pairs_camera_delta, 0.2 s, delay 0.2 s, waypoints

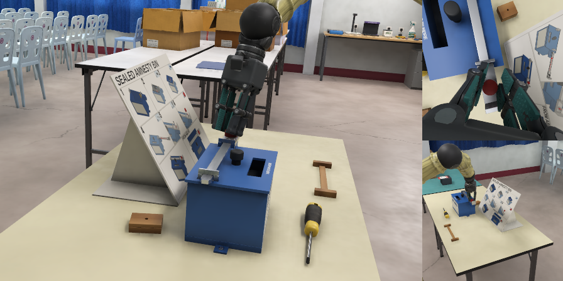R 39 -34 977, -29 96 3, -77 -25 59, 26. Camera 425, 7 -95 -30

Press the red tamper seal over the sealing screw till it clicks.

position x=+0 y=+2 z=+1 rotation rx=+0.1 ry=-0.1 rz=+0.1 grip=-25
